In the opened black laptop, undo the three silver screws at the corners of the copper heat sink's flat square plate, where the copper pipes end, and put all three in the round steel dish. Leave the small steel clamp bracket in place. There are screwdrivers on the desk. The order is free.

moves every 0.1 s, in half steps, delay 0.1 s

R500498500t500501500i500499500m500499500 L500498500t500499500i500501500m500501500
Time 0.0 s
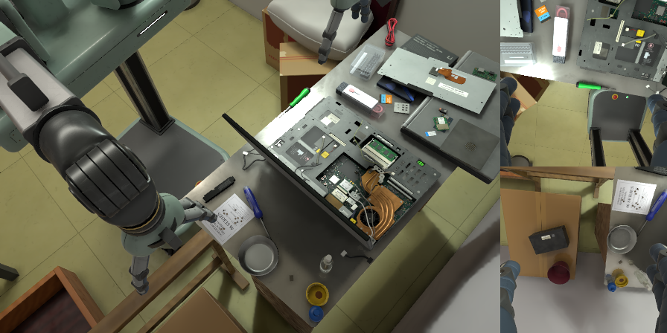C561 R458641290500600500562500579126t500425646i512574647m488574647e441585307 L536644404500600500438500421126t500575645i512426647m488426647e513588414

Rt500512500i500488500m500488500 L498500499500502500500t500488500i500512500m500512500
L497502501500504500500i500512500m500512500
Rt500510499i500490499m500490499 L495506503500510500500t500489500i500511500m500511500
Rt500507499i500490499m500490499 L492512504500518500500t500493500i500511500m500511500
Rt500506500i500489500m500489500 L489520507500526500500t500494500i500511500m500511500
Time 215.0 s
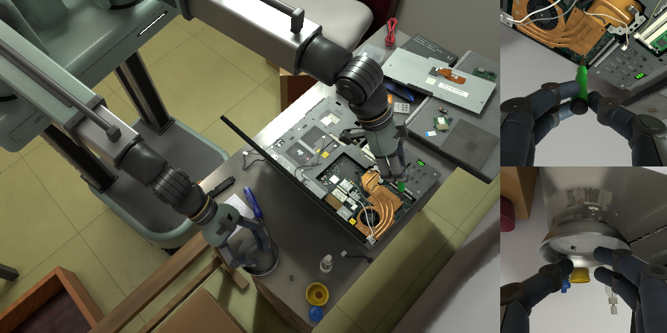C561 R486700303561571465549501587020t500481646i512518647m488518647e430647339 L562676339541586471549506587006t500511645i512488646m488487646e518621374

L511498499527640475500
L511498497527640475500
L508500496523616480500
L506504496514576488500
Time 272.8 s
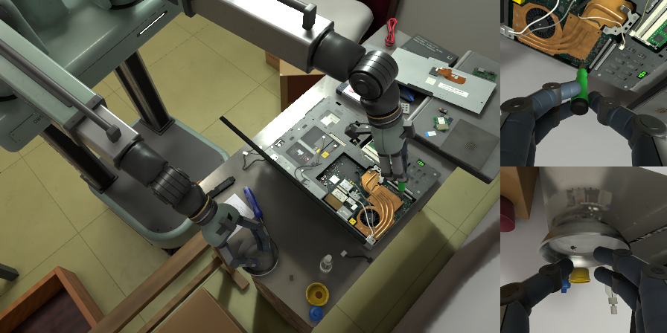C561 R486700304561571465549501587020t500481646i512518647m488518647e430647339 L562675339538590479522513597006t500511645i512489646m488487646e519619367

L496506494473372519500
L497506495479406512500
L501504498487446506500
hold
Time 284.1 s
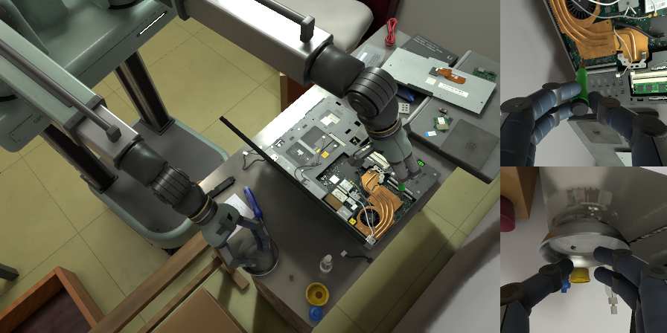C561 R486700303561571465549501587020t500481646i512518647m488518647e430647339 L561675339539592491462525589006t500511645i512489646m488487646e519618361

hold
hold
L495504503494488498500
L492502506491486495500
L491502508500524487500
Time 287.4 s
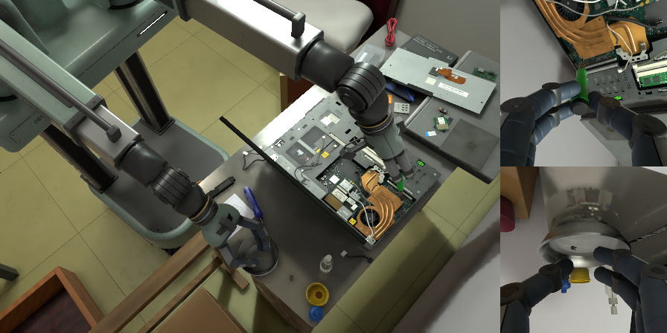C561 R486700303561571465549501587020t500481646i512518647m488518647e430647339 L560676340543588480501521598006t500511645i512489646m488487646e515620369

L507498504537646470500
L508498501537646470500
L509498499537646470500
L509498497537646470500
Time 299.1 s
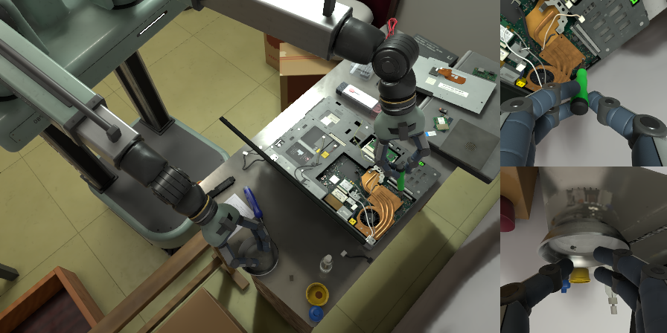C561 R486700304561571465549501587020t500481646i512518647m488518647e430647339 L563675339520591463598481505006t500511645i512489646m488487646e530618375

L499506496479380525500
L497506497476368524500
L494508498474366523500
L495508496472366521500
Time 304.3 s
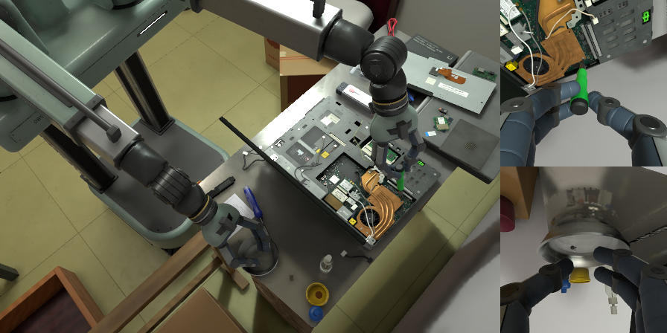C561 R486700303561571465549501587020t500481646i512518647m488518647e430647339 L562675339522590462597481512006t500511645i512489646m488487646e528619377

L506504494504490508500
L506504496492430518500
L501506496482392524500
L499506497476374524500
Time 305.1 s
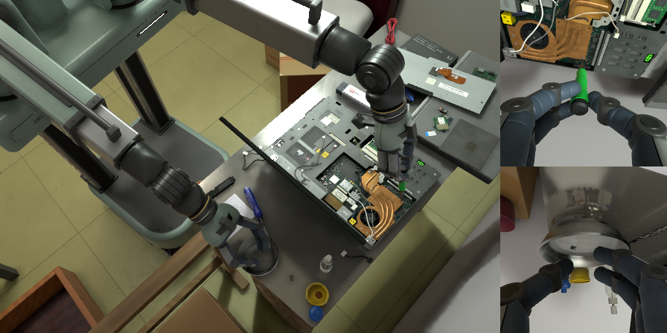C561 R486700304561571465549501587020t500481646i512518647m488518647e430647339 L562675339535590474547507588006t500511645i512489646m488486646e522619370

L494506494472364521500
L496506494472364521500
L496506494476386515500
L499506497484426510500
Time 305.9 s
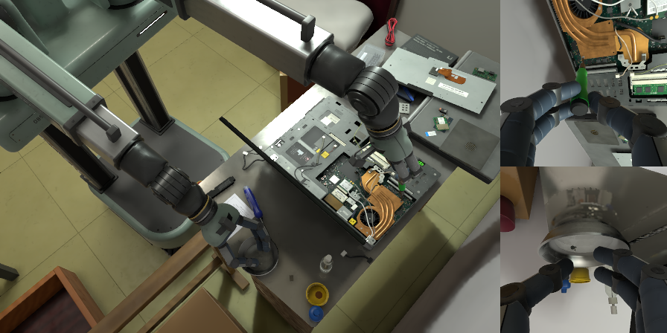C561 R486700304561571465549501587020t500481646i512518647m488518647e430647339 L561675339539592490461526588006t500511645i512489646m488486646e519618361

L497504501494486498500
L492502506491484495500
L491502508500522487500
L495502509515576480500
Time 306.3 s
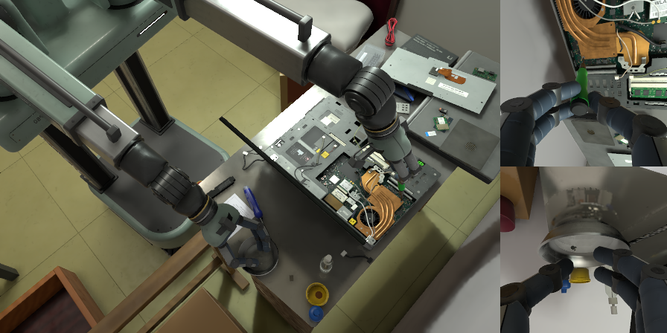C561 R486700303561571465549501587020t500481646i512518647m488518647e430647339 L560676339541591489459529587006t500511645i512489646m488487646e517619362

L501500509528620473500
L504500506535638469500
L507500504537644470500
L508498502538646468500
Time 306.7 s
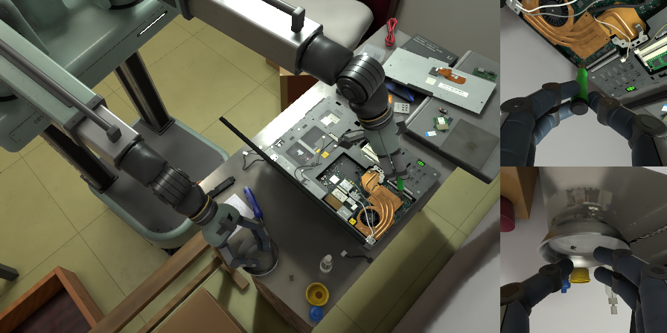C561 R486700303561571465549501587020t500481646i512518647m488518647e430647339 L561676340541587474530514594006t500511645i512489646m488487646e516620371

L508498502537646470500
L508498501537646470500i500511496
L509498497537646470500
L509496492536638474500
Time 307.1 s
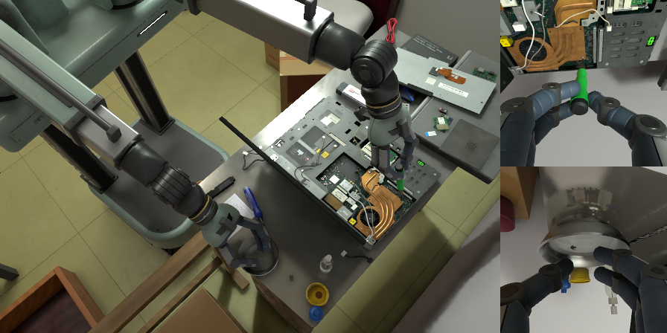C561 R486700303561571465549501587020t500481646i512518647m488518647e430647339 L562675340529588463590488541006t500511645i512489646m488487646e524620377

L509498492524588485500
L509502492511526499500
L506504496495456515500
L504504495486406525500
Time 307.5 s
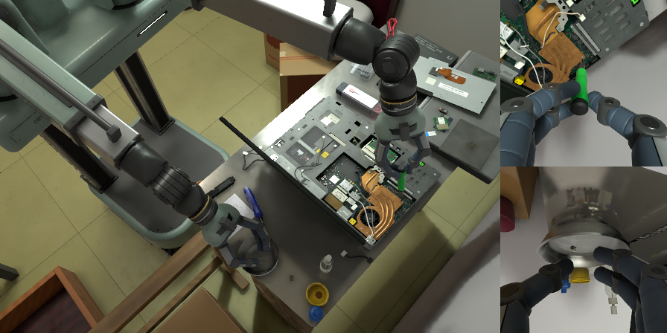C561 R486700304561571465549501587020t500481646i512518647m488518647e430647339 L563675339521591463598482512006t500511645i512489646m488487646e530618375

L499506497477376526500
L497506497473364525500
L494508498472360522500
L495506496472360522500
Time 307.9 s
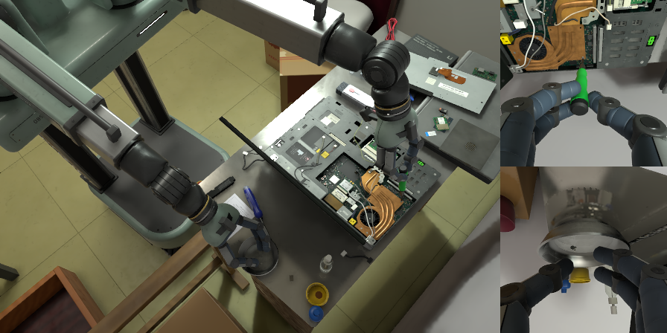C561 R486700304561571465549501587020t500481646i512518647m488518647e430647339 L563675339532590470567501574006t500511645i512489646m488486646e523619372

L493506496472358522500
L494506494472358522500
L493506496470358522500
L493506496469366519500
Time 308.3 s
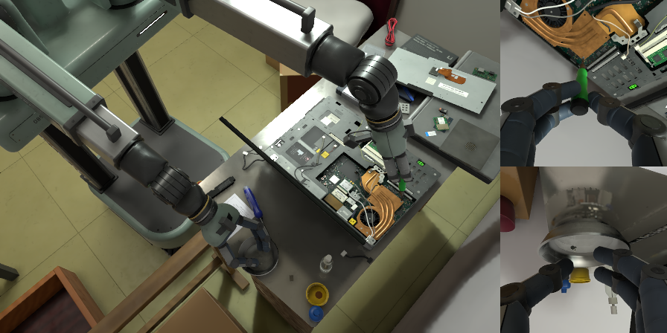C561 R486700303561571465549501587020t500481646i512518647m488518647e430647339 L562675339538591484494520598006t500511645i512489646m488486646e519618364

L492504499475400511500
L492502504485448501500
L494502506502520488500
L497502510516582478500
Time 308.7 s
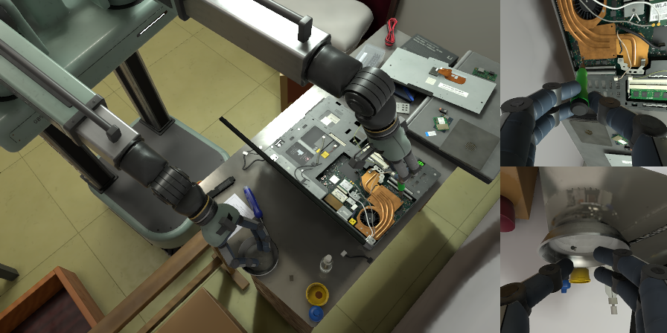C561 R486700303561571465549501587020t500481646i512518647m488518647e430647339 L560675339541591489458529586006t500511645i512489646m488487646e517619362

L499502508528622471500
L504500508535640469500
L507498504538644468500
L508498502537646470500
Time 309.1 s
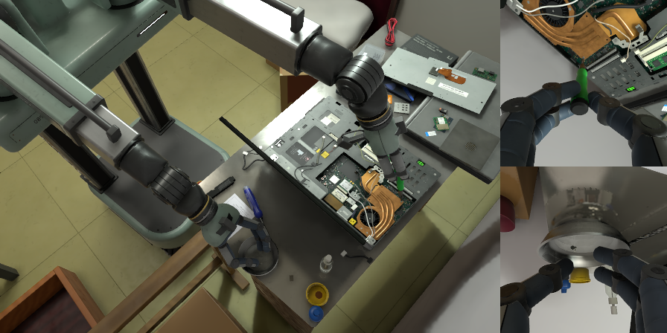C561 R486700303561571465549501587020t500481646i512518647m488518647e430647339 L561676340541587474531514594006t500511645i512489646m488487646e516620371

L508498501537646470500
L508498501537646470500
L509496497537646470500
L510496495536638474500
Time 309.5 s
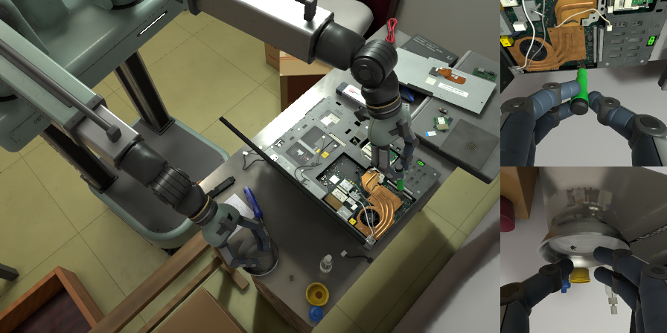C561 R486700303561571465549501587020t500481646i512518647m488518647e430647339 L562675340529588463590488541006t500511645i512489646m488487646e524620377

L509498492524588485500
L509502492511526499500
L506504494496458513500
L504506495486410523500
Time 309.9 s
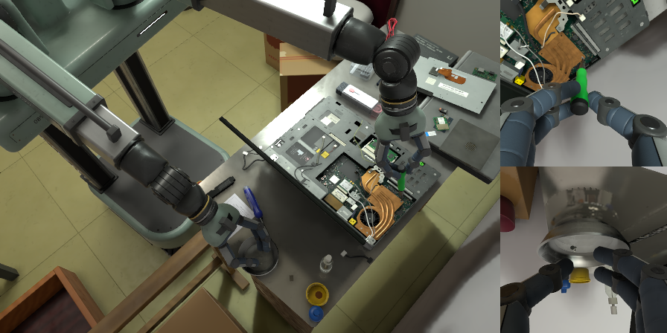C561 R486700304561571465549501587020t500481646i512518647m488518647e430647339 L563675339521591463598482511006t500511645i512489646m488487646e530618375

L499506497479382525500
L496506499474368523500
L494508500472366522500
L494508498472364522500
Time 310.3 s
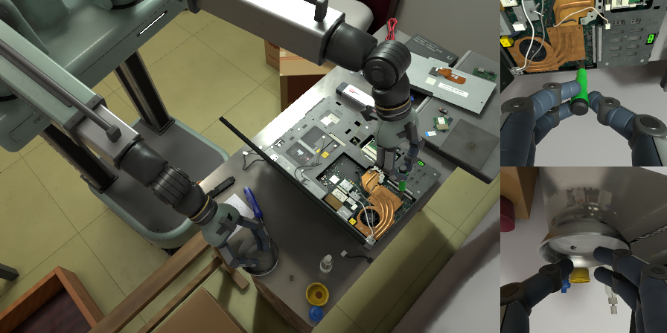C561 R486700304561571465549501587020t500481646i512518647m488518647e430647339 L563675339531590470569500572006t500511645i512489646m488486646e524619372

L495506496472364522500
L496506494472364521500
L494506494472364521500
L496506494473372519500
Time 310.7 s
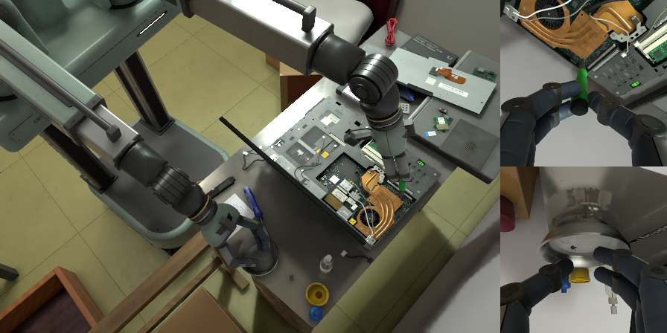C561 R486700303561571465549501587020t500481646i512518647m488518647e430647339 L562675339538591483500518598006t500511645i512489646m488486646e519618365

L496506494481406513500
L499506497489446507500
hold
hold
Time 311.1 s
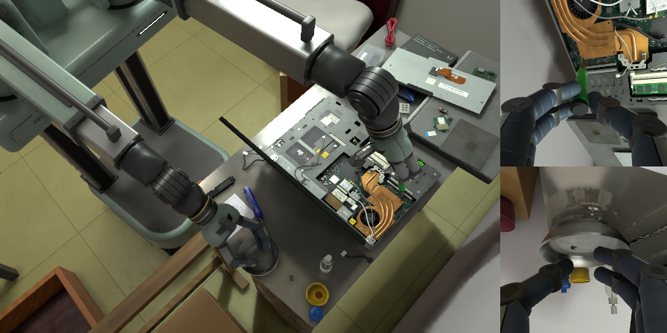C561 R486700303561571465549501587020t500481646i512518647m488518647e430647339 L561675339538592491461525588006t500511645i512489646m488486646e519618361

hold
hold
L497504503494488498500
L492502506491486495500
L491502508500524487500
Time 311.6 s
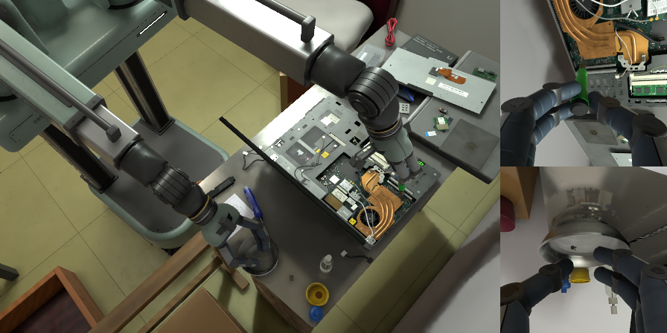C561 R486700303561571465549501587020t500481646i512518647m488518647e430647339 L561675339539592491458527587006t500511645i512489646m488486646e518618361

L496502507513576479500
L501502509528620473500
L504500508535638469500
L507500504538644468500
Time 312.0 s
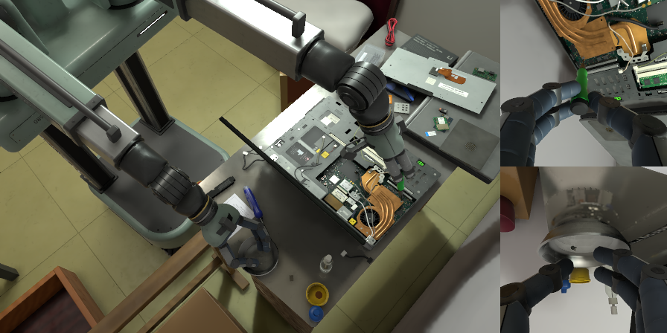C561 R486700303561571465549501587020t500481646i512518647m488518647e430647339 L560676340542588480500522597006t500511645i512489646m488487646e516620369

L508498502538646468500
L508498501537646470500
L508498501537646470500
L509498497537646470500
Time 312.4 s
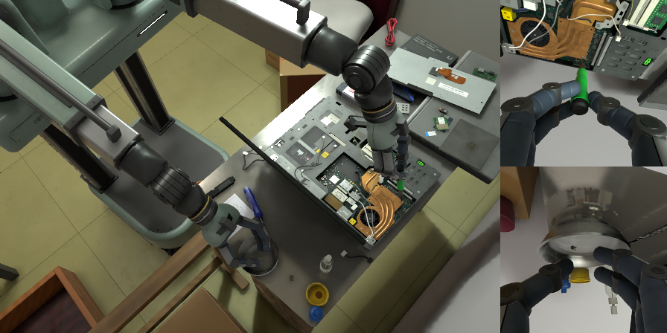C561 R486700303561571465549501587020t500481646i512518647m488518647e430647339 L561675340535587466574497567006t500511645i512489646m488487646e521620376

L508496494536638474500
L509498492525588487500
L509502492510526501500
L506504494495456515500
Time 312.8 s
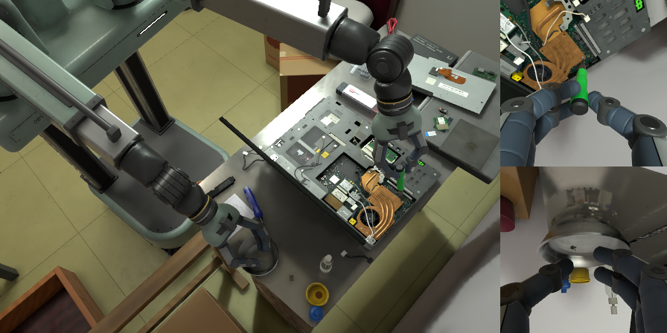C561 R486700303561571465549501587020t500481646i512518647m488518647e430647339 L562675339521590463598480505006t500511645i512489646m488487646e530618375

L503504497484406522500
L499506497477376526500
L496506499473364525500
L494506498472360522500
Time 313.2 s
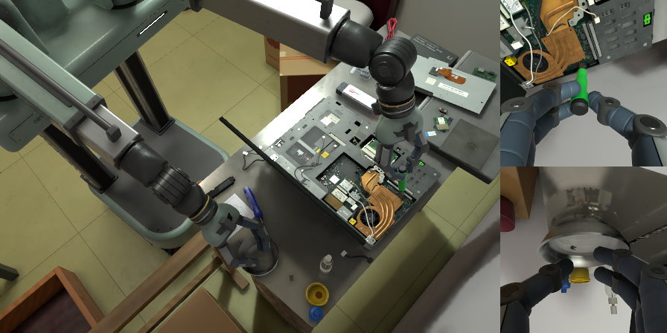C561 R486700304561571465549501587020t500481646i512518647m488518647e430647339 L563675339527590467585494552006t500511645i512489646m488486646e525619373

L493506496472358522500
L493506496472358522500
L494506494472358522500
L495506496470358522500
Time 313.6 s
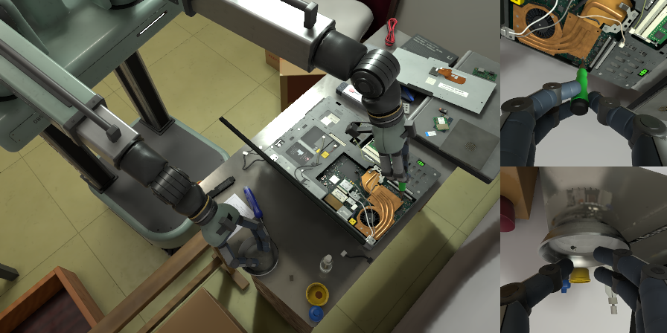C561 R486700304561571465549501587020t500481646i512518647m488518647e430647339 L562675339537590478523513596006t500511645i512489646m488486646e520619366

L493506496469366517500
L492504499474400510500
L491502503483448501500
L494502506499520489500
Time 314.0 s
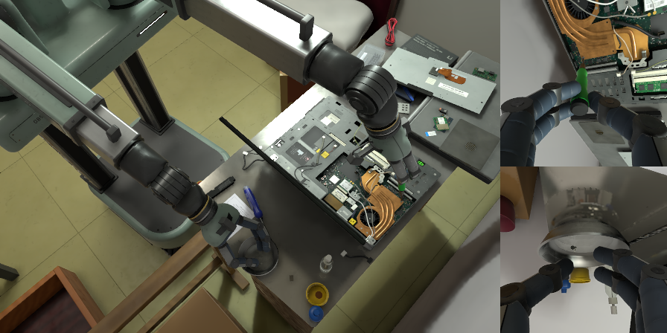C561 R486700303561571465549501587020t500481646i512518647m488518647e430647339 L561675339539591490457528586006t500511645i512489646m488487646e518618361

L497502510517582478500
L501500509530624472500
L504500508535640469500
L507498504537644470500
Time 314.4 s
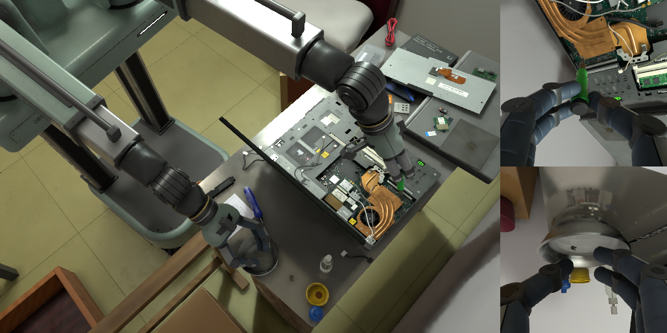C561 R486700303561571465549501587020t500481646i512518647m488518647e430647339 L560676340543588480500522598006t500511645i512489646m488487646e515620369

L508498502537646470500
L508498501538646468500
L509498499538646468500
L509496497537646470500
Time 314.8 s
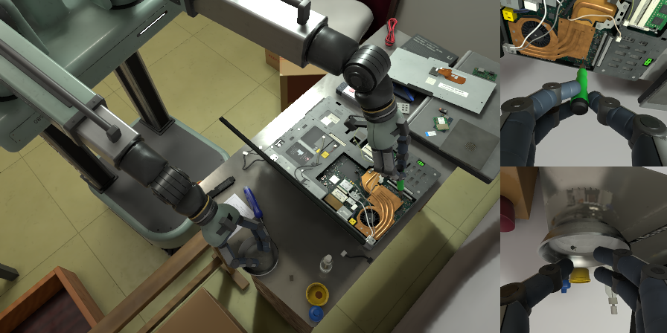C561 R486700303561571465549501587020t500481646i512518647m488518647e430647339 L561675340534587466574497567006t500511645i512489646m488487646e521620376

L508496494536638474500
L509500492523588486500
L508502494510526501500
L506504496495456515500
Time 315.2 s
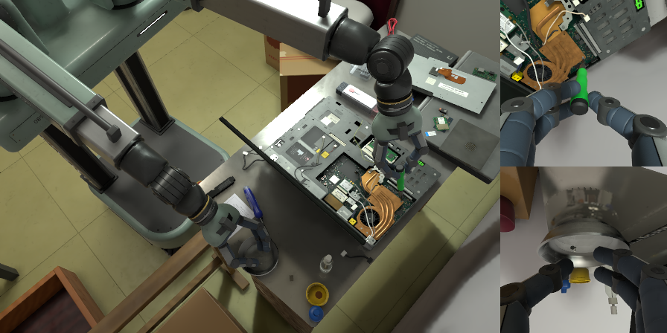C561 R486700303561571465549501587020t500481646i512518647m488518647e430647339 L562675339521590462598480505006t500511645i512489646m488487646e529618375

L503504497486410523500
L499506496479382525500
L497506497476370524500
L494506498472366522500
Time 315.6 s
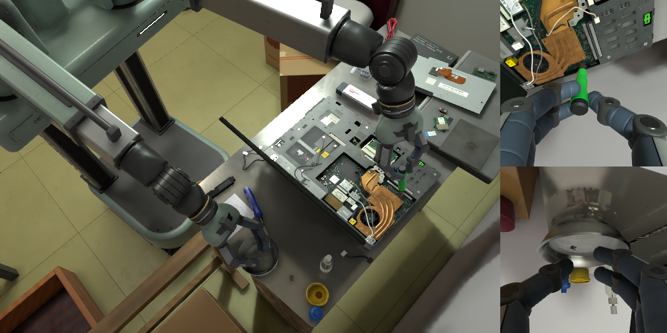C561 R486700304561571465549501587020t500481646i512518647m488518647e430647339 L563675339526591467587493550006t500511645i512489646m488487646e526618373

L494506498472364521500
L494506498472364521500
L495506496472364521500
L496506494472364521500
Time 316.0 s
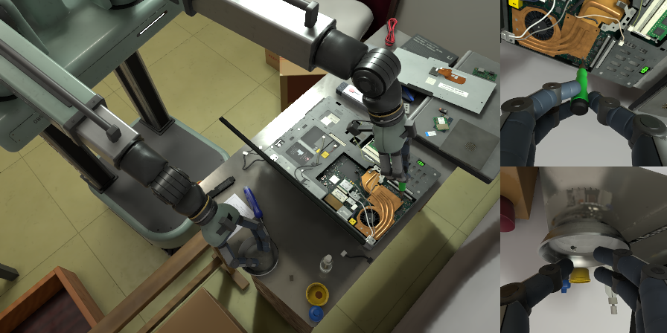C561 R486700304561571465549501587020t500481646i512518647m488518647e430647339 L562675339537590478529512595006t500511645i512489646m488487646e520619367

L496506494473372519500
L497506495479406512500
L499506497
hold
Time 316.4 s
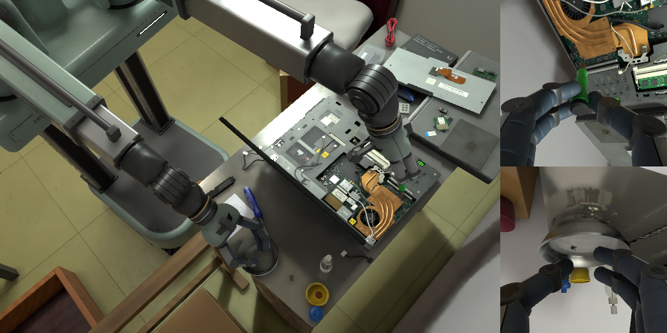C561 R486700303561571465549501587020t500481646i512518647m488518647e430647339 L561675338539592490465525590006t500511645i512489646m488487646e519618361

hold
hold
hold
L500502500
L500500500
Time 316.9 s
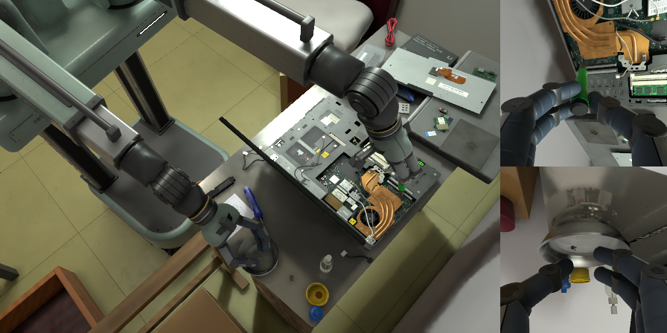C561 R486700303561571465549501587020t500481646i512518647m488518647e430647339 L561675338539592490461526588006t500511645i512489646m488487646e519618361

L500498500
L500496500500498500500
hold
L500496500
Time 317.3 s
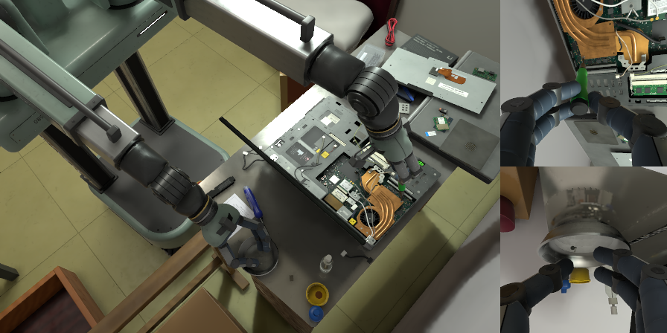C561 R486700303561571465549501587020t500481646i512518647m488518647e430647339 L561675338539592491460526588006t500511645i512489646m488487646e519618361

Li500511495
L500496500
L500494500
L499492502
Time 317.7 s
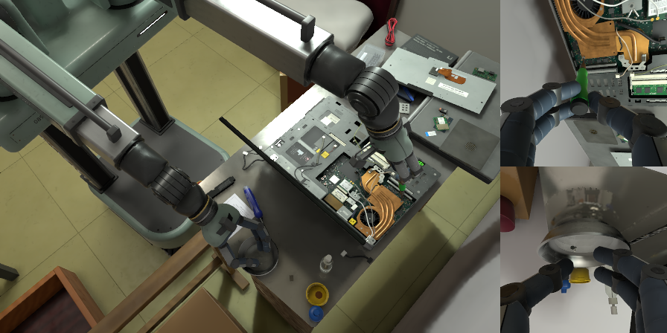C561 R486700303561571465549501587020t500481646i512518647m488518647e430647339 L561675338539592491460526588006t500511645i512489646m488486646e519617360

L499488502
L499484504
L499480504
L501478504
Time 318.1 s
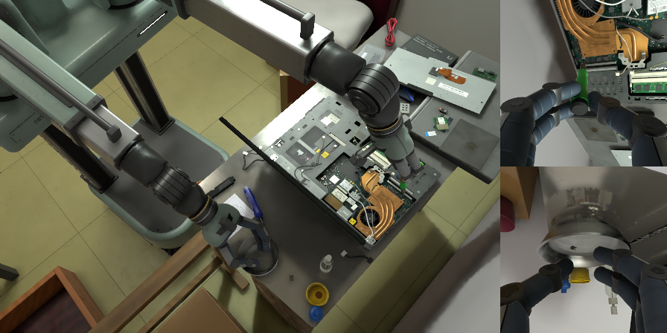C561 R486700303561571465549501587020t500481646i512518647m488518647e430647339 L561673339539592491460526588006t500511645i512489646m488486646e519616361

hold
hold
hold
hold
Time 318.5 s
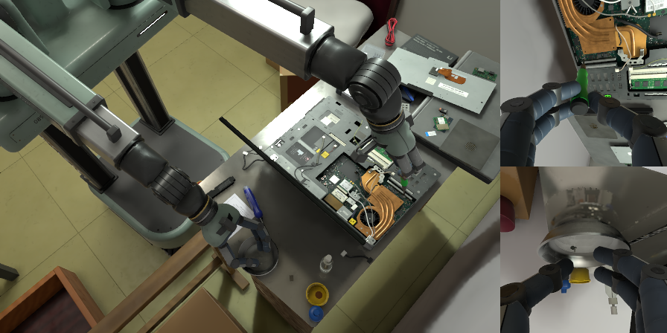C561 R486700303561571465549501587020t500481646i512518647m488518647e430647339 L561671339539592491460526588006t500511645i512489646m488486646e519614361

L500490500
L498478499
L498456499
L496432499503502499500
L492408498503504499500
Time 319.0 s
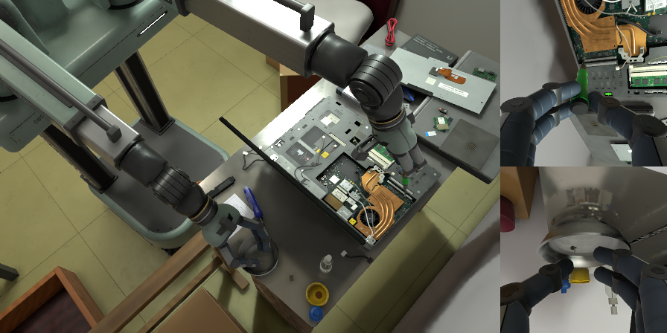C561 R486700303561571465549501587020t500481646i512518647m488518647e430647339 L561667339539592491460526588006t500511645i512489646m488486646e519609361

L487388496505506497500
L476378490505508497500
L465374485503508497500
L451378476503508499500
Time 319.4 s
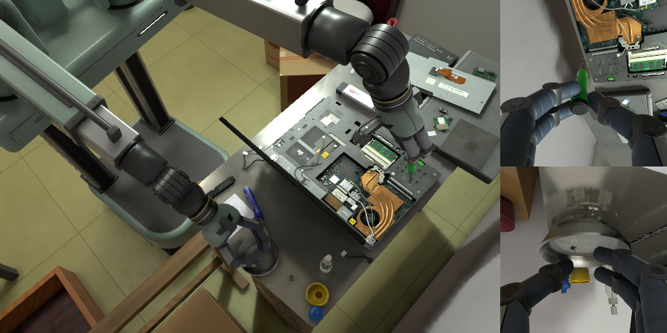C561 R486700303561571465549501587020t500481646i512518647m488518647e430647339 L559649338540591492463524590006t500511645i512489646m488486646e515594359

L438384470501508498500
L426392461500508500500
L419398457497508501500
L414402453497510503500
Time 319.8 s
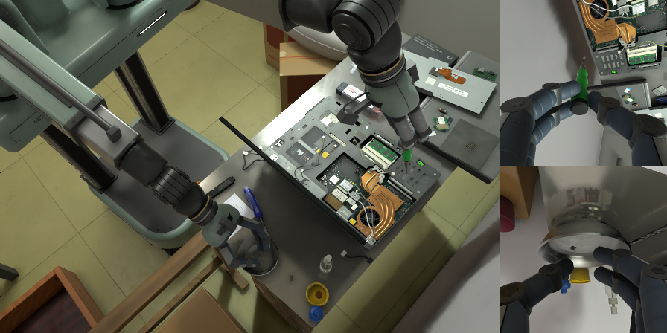C561 R486700303561571465549501587020t500481646i512518647m488518647e430647339 L549630333540591490468524592006t500511645i512489646m488486646e506578356

L410406452496510505500
L407412451496510507500
L405416450495510509500
L403424450493512510500
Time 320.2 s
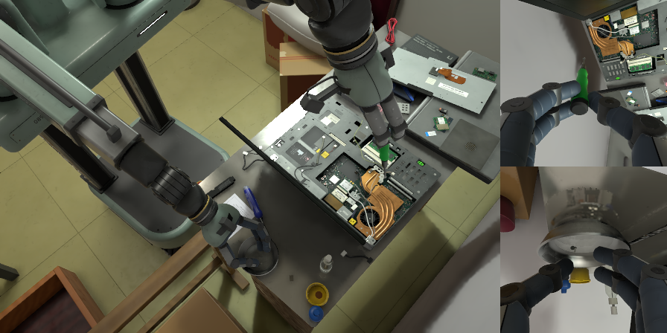C561 R486700303561571465549501587020t500481646i512518647m488518647e430647339 L534615325537592486472525593006t500511645i512489646m488486646e495565351

L398432446493514510500
L392452444494514513500
L389472445496514513500
L391506448500514513500
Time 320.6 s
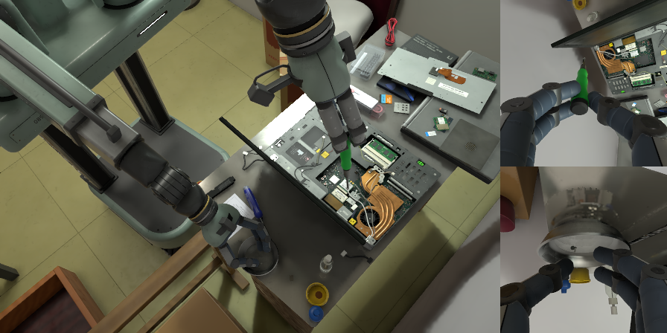C561 R486700303561571465549501587020t500481646i512518647m488518647e430647339 L514605314529594480478527594006t500511645i512489646m488486646e484557346

L395536454503514511500
L405566461505512510500
L416588467508510509500
L429606473512508508500
